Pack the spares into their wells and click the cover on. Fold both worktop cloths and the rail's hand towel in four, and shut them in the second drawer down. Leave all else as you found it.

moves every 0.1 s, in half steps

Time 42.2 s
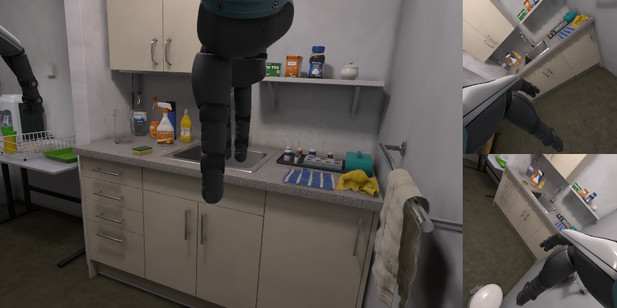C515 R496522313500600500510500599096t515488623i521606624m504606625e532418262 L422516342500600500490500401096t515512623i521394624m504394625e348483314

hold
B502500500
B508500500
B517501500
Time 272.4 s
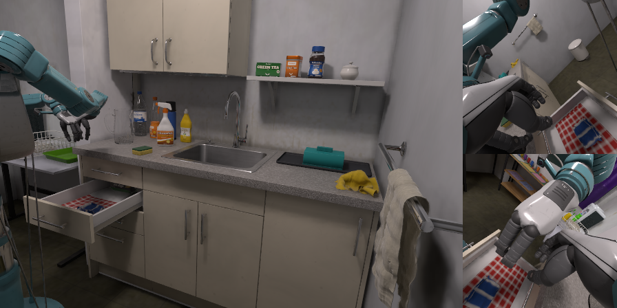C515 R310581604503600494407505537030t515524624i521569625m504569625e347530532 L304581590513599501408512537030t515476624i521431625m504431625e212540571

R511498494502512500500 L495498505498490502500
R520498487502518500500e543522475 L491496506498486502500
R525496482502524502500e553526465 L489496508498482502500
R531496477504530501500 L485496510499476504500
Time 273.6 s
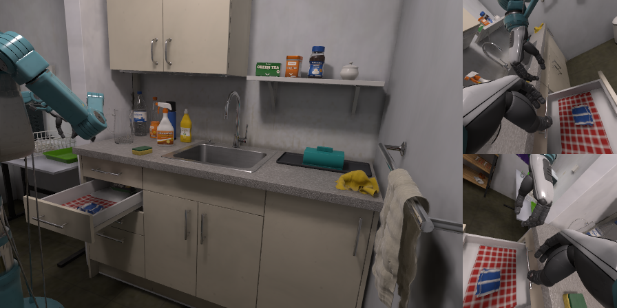C515 R328579591499600502451497587030t515524624i521569625m504569625e368547507 L294579597504600501401504484030t515476624i521431625m504431625e202540569

R523496482502536500500 L495494517499466504500
R516496485500536500500 L500494514498468502500
R512496486500536500500 L504494514500472500500
R510496488500536500500 L506496511500476500500
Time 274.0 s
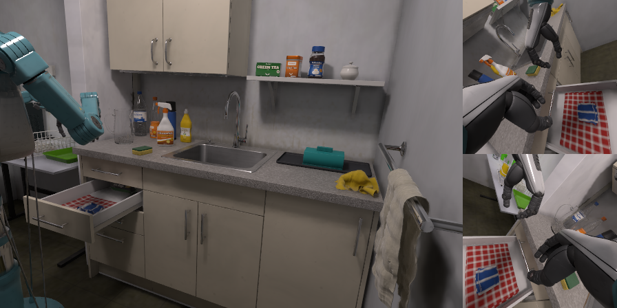C515 R331578588499600503476497597030t515524624i521569625m504569625e368551501 L294578601503600501408503462030t515476624i521431625m504431625e203542568

R508496489500536500500 L506496509500478500500
R508498489500534500500 L505498507502480500500
R508498487500534498500 L505498507502480500500
R508496487500536498500 L506496509500480502500
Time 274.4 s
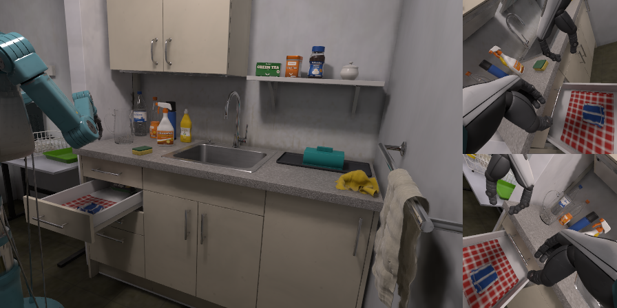C515 R333577585500600504502496600030t515524624i521569625m504569625e364554498 L295577602502600502415503448030t515476624i521431625m504431625e205544567

R506496489500536500500 L506496509500480502500
R508496489500536500500 L506498509500480500500
R508496489500534500500 L507498507500482500500
R506496489500532500500 L505498507500482500500
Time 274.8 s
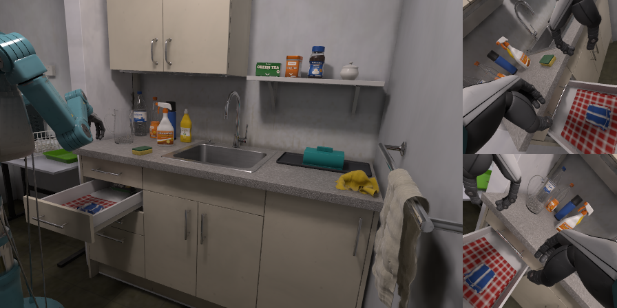C515 R335576583501600504528496596030t515524624i521569625m504569625e359557497 L297577604502600502423502436030t515476624i521431625m504431625e209545566

R507498491498528498500e495500505 L505496507502484500500
R505500493498520498500e508494509 L503498506500488500500
R503498495500512500500 L503498504500494500500
R502498498500506500500
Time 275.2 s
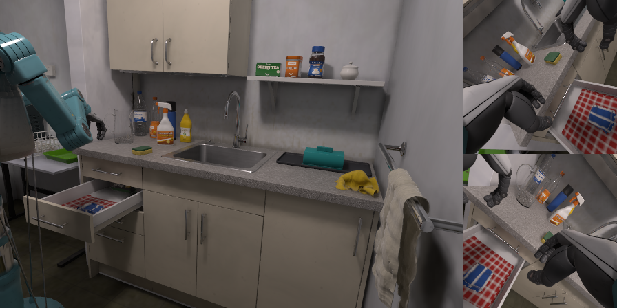C515 R336576581501600503541497591030t515524624i521569625m504569625e358557498 L297576605502600502428503431030t515476624i521431625m504431625e211546566

hold
L500500500
hold
B500499500
B500495499
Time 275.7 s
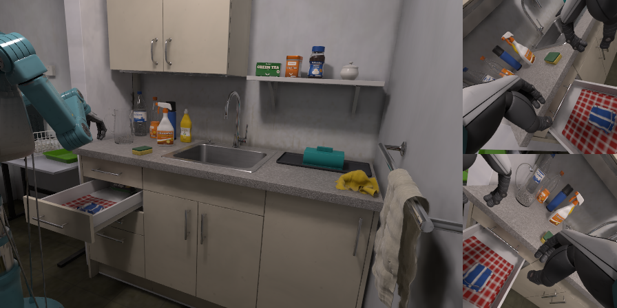C515 R336576581502600503541497591030t515524624i521569625m504569625e358557498 L297576605502600502428503431030t515476624i521431625m504431625e211546566

B501486496
B502475492
B503466490
B503458488
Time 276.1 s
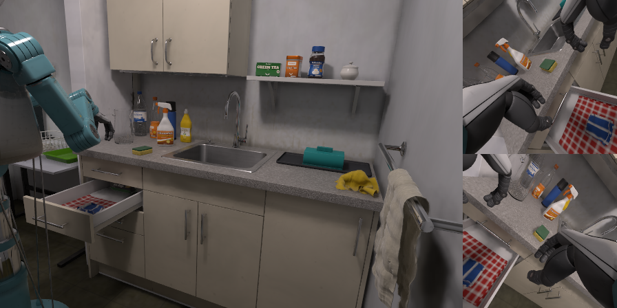C515 R350576576502600503543497590030t515524624i521569625m504569625e368557493 L312576601502600502426503433030t515476624i521431625m504431625e222546564

B503450485
B504444483
B504439482
B504436481
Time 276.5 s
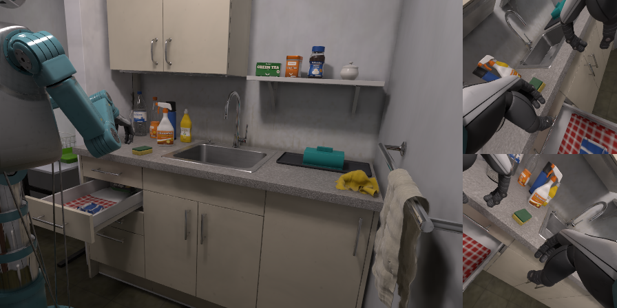C515 R379576563502600503548497588030t515524624i521569625m504569625e391557481 L343576590502600502422503437030t515476624i521431625m504431625e250546559

B504435481
B504435481
B504435481
B504438481
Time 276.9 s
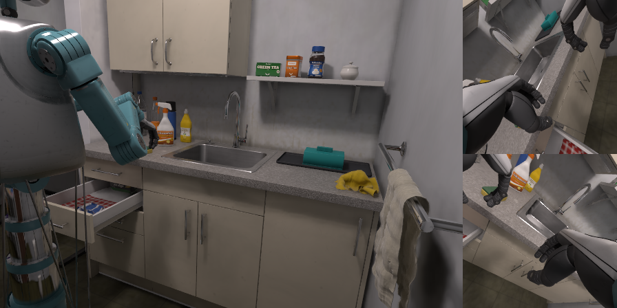C515 R411576547502600503553497585030t515524624i521569625m504569625e419557464 L376576576502600502419503442030t515476624i521431625m504431625e282546550

B504443483
B504449485
B503456487
B502464489
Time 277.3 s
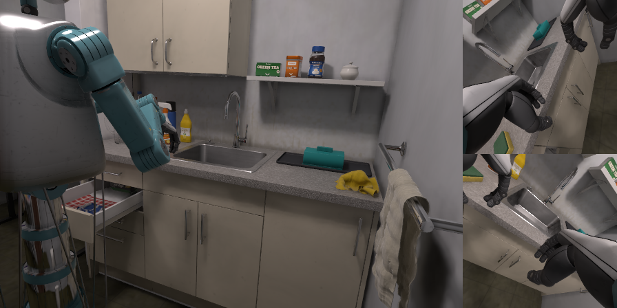C515 R435576534502600503557497582030t515524624i521569625m504569625e440557449 L401576564502600502416503445030t515476624i521431625m504431625e307546542

B502473492
B501482495
B501492497
B503498498
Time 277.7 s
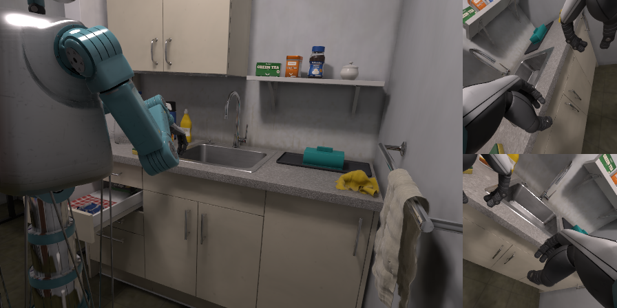C515 R442576529502600503558497581030t515524624i521569625m504569625e447557444 L409576560502600502416503447030t515476624i521431625m504431625e317546539

B508497495
B515492491
B522487486
B529482482
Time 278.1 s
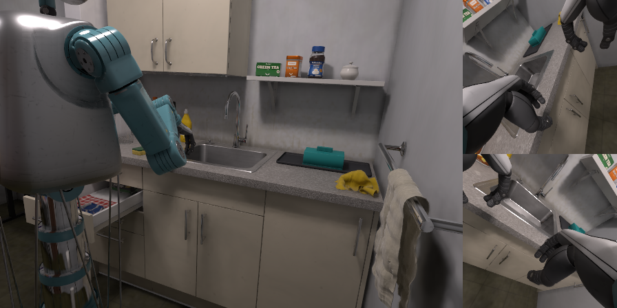C515 R452576531502600502561497579030t515524624i521569625m504569625e453557445 L420576563502600502414503449030t515476624i521431625m504431625e325546543

B534479479
B539476475
B544474472
B549471470
